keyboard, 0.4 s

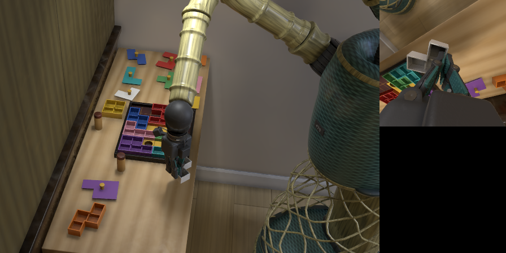R 35 1206 1179, -1 100 0, -77 -1 -64, 2. Camera 1291, 5 65 76, 100 -7 0

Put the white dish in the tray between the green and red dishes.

> d5 w69 e30 x2
